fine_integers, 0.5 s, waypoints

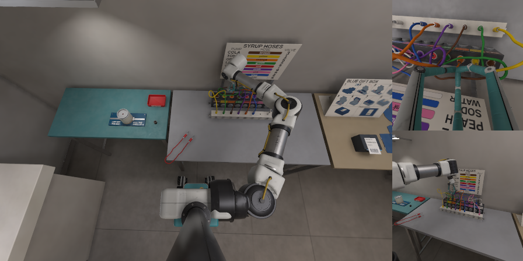R 733 -269 200, 13 -15 -98, 45 89 -8, 0, tips 0 -9 192, 3 -2 190, -2 2 191. Base. Head 0 68. Camera 37 -8 1171, 37 0 -93, 0 -100 0
73326,-26938,19999,6887,28979,-1751,0,0,-863,19226,303,-200,18961,-221,250,19088,0,0,0,11,11863

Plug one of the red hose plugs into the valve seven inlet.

71335,-25841,35378,7491,28683,-1630,5191,0,-3347,19962,2833,1632,19955,-2797,1639,19966,-1,12,2,18,11862
